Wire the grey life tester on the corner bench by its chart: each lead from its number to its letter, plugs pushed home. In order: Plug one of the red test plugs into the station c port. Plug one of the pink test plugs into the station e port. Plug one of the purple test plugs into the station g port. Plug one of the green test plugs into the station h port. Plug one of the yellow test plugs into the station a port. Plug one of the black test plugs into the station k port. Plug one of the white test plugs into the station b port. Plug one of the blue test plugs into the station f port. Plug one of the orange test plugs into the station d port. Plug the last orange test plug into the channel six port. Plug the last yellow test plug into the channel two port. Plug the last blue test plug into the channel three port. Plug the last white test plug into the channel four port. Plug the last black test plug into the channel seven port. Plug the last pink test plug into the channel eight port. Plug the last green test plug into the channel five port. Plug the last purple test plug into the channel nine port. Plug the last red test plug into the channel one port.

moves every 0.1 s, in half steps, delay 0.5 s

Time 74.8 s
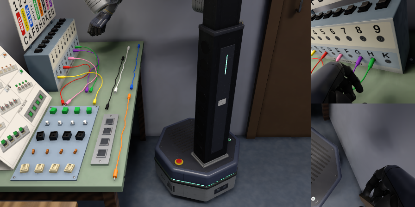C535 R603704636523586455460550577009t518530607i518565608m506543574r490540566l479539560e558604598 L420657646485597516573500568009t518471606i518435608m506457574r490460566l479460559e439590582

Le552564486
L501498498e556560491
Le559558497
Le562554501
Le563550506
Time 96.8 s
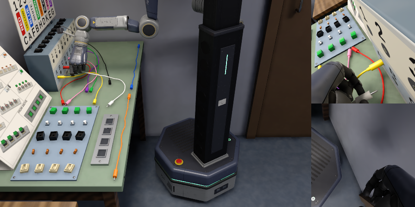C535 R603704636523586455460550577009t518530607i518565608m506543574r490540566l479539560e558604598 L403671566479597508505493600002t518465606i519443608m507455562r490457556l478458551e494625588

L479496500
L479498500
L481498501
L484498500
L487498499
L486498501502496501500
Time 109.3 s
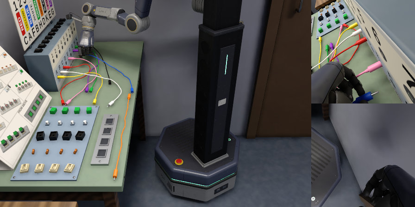C535 R603704636523586455460550577009t518530607i518565608m506543574r490540566l479539560e558604598 L402671612479597507501493600001t517466606i518444608m506455563r490457556l478458551e479621593

L488498500500496500500
L486498501500494500500
L488498500500494500500
Lt502494497i502508495
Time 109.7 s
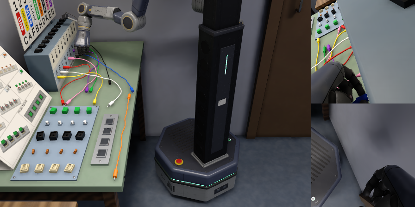C535 R603704636523586455460550577009t518530607i518565608m506543574r490540566l479539560e558604598 L398671612479597507500493600001t517466606i518444608m506455563r490457556l478458551e475620595

Lt502492496i502509494
Lt502491495i502510493
Lt502489495i502512493
Lt503488494i503513492
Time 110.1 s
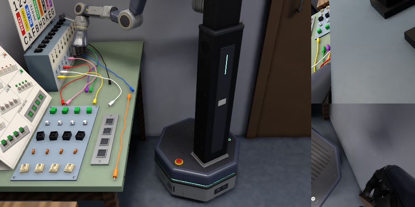C535 R603704636523586455460550577009t518530607i518565608m506543574r490540566l479539560e558604598 L395671612479598506496493600001t516465606i518444608m506455563r490457556l478458551e472618596

L496496500t504481489i504519486
L493496501502496501500t505477485i505523482
L491498500500494500500t505475484i506524481
L489498499500494500500
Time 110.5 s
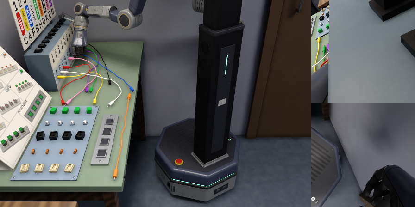C535 R603704636523586455460550577009t518530607i517565608m506543574r490540566l479539560e558604598 L395671612479598506496493600001t516465605i519444608m506455563r490457556l478458551e472618596

L489498499500494500500
L488496498500492500500
L483496497500492500500
L479496500502492501500
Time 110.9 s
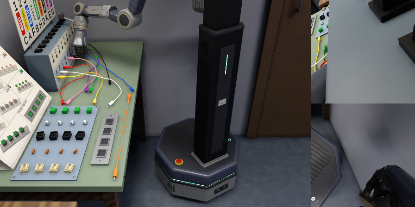C535 R603704636523586455460550577009t518530607i518565608m506543574r490540566l479539560e558604598 L394671613479598506494493600000t516465606i519444608m506455563r490457556l478458551e471617597

L477496501501490503500
L474494501501490503500
L474494501502492501500
L478496502
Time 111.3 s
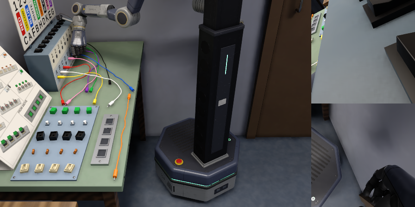C535 R604704636523586455460550577009t518530607i518565608m506543574r490540566l479539560e558604598 L394671612480598504488494599000t514464605i519444608m506455563r490457556l478458551e468616599

hold
hold
hold
Le499494518
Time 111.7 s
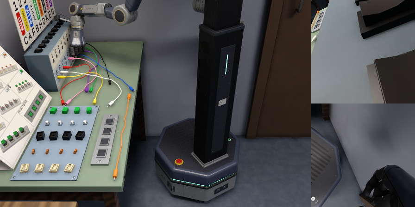C535 R604704636523586455460550577009t518530607i518565608m506543574r490540566l479539560e558604598 L392671612480598503481493598000t512463605i519444608m506455563r490457556l478458551e465613601

L481496501e505494528
Le505494531
Le504494530
Le504492530
Le503490532
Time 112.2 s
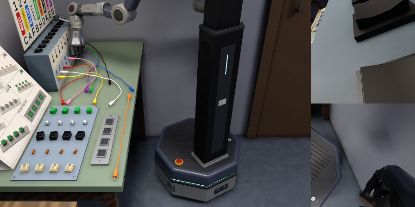C535 R604704636523587455460550577009t518530607i518565608m506543574r490540566l479539560e558604598 L392671612480598503481493598000t512463605i519444608m506455563r490457556l478458551e464613601

Le503490532
Le503488532
Lt508478486i505522483e500486532
L489498499t504490495i502511494
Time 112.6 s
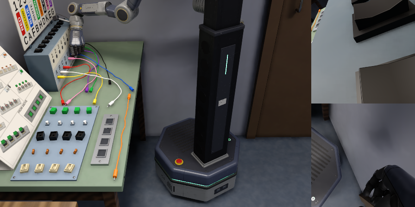C535 R604705636523587455460550577009t518530607i518565608m506543574r490540566l479539560e558604598 L392671612480598503480493598000t512463605i519444608m506455563r490457556l478458551e468613608

L498500499500500500500t500501500i500501500
L504500498t501502500i500499500
L504500498t500503500i500498499
L511492497t500504501i500497499
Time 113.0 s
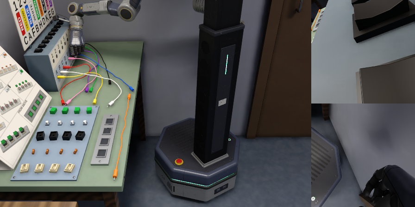C535 R604704636523587455460550577009t518530607i518565608m506543574r490540566l479539560e558604598 L392671612480598503480493598000t511463605i519444608m506455563r490457556l478458551e470612614

L520476497500502500500t502507502i499493500m500501504r500501502l500501501
L532464497499508502500t505506501m500500506r500502506l500500503
L544462495500514500500t505502500m500500506r500501505l500501504
L559466485498522499500i500499500m500500506r500501503l501502506
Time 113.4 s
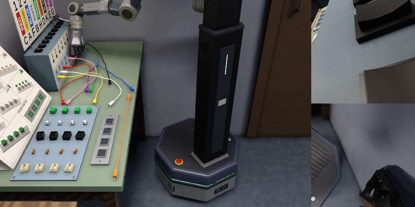C535 R603704636523586455460550577009t518530607i518565608m506543574r490540566l479539560e558604598 L392671612480598503480493598002t511466605i518442608m506455563r490457556l478458551e472612614

L570472471497532501500t502499500m500501505r500500502
L573486445497542501500t501499500r500500502
L569500420497550501500m500500502r500500502l500500502
L569508403499554502500r500500502
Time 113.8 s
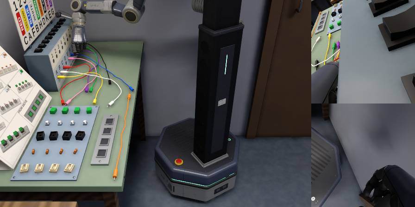C535 R603704636523586455460550577009t518530607i518565608m506543574r490540566l479539560e558604598 L398665612480598504486493599012t515472606i517435608m506456568r490459561l478459554e479616612

L573510396499556502500r500500502
L575510393499558502500
L575510393499558502500r500501501
L576510396498558503500r500501501
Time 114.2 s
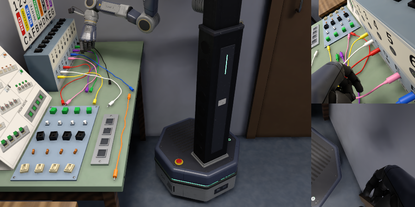C535 R603704636523586455460550577009t518530607i518565608m506543574r490540566l479539560e558604598 L413662601481598508516495599010t517471606i518435608m506457573r490459563l479461558e498625594

L576510396498558503500
L574510395499556502500
L572510398501556503500e567368402
L556508417501544503500e541390429
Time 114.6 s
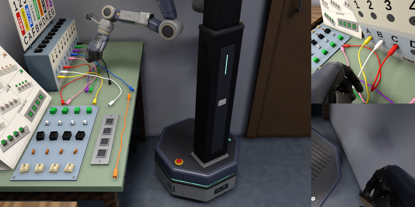C535 R603704636523586455460550577009t518530607i518565608m506543574r490540566l479539560e558604598 L428664579485598515556496583010t517470606i518435608m506456574r490459565l478461559e525618564

L535502446501528503500e515426453
L523502467499518502500e501448466
L519504474499516502500e494452467
L521506475500516500500e494460474
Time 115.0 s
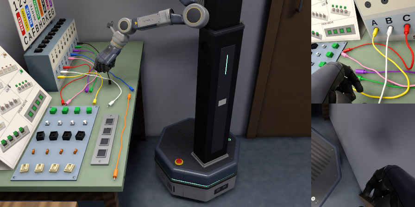C535 R603704636523586455460550577009t518530607i518565608m506543574r490540566l479539560e558604598 L444667557491598520586497551010t517470606i518435608m506456574r490460566l478461559e545593541

L522504473500516500500e506478494
L521502471500514500500e516496512
L521502471500516500500e521500516
L523504472500518500500e516504516
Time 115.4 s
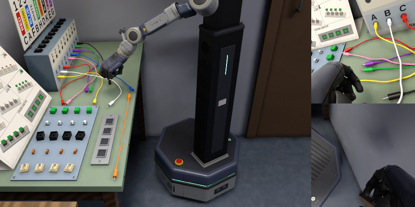C535 R603704636523586455460550577009t518530607i517565608m506543574r490540566l479539560e558604598 L450667547493598521593499536010t517470606i518435608m506456574r490460566l478461559e546579532

L522504469499518502500e513504514
L522504469501518503500e512510516
L523504467502518501500e510512515
L532510456500522500500e502510508
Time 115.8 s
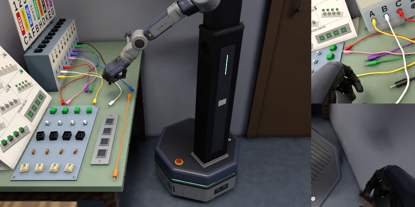C535 R603704636523587456460550577009t518530607i518565608m506543574r490540566l479539560e558604598 L455668540496598522597499525010t517470606i518435608m506456574r490460566l478461559e548576532

L541516445499526502500e495512504
L536516449501522503500e494516503
L525512464501516503500e495522509
L513508482e498516508
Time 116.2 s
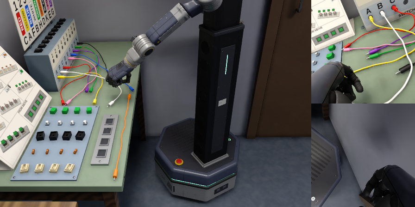C535 R603704636523587456460550577009t518530607i518565608m506543574r490540566l479539560e558605598 L460669533498597522599499512010t517470606i518435608m506456574r490460566l478461559e551578536

L506502494e500508504
L502500501
hold
hold
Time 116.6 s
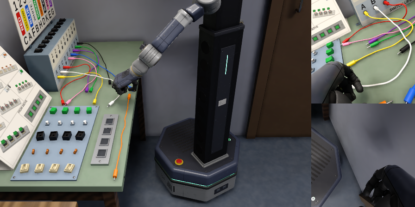C535 R603704636523587456460550577009t518530607i518565608m506543574r490540566l479539560e558604598 L467673523500597523600501496010t517470606i518435608m506456574r490460566l478461559e550582537

hold
hold
L501500503
hold
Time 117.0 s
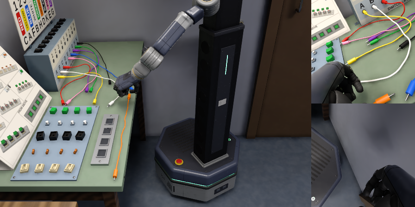C535 R603704636523587456460550577009t518530607i518565608m506543574r490540566l479539560e558604598 L468673522500597523600501496010t517470606i518435608m506456574r490460566l478461559e550583538

hold
L501508510e496498495
L502518517e496500495
L503526523500502500500e495504497
L501530526
L502530522
L502526513
L501522505
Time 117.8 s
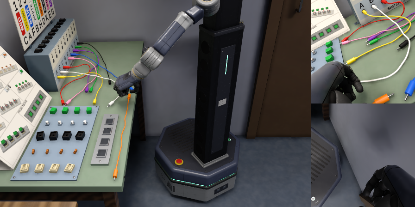C535 R603704636523587456460550577009t518530607i518565608m506543574r490540566l479539560e558604598 L468674523500597523600501496010t517470606i518435608m506456574r490460566l478461559e550582537

L502520504
L501512503e495514509
Le499508506
Li500501500
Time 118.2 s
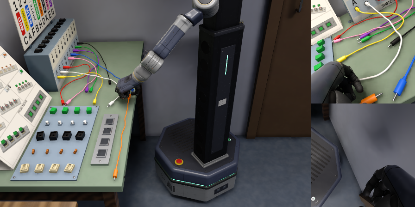C535 R603704636523587456460550577009t518530607i517565608m506543574r490540566l479539560e558604598 L469680527500597523600501495010t517470606i518435608m506456574r490460566l478461559e549585538

hold
Lt500497501i500504500
Lt500496501i500505500
Li500505500
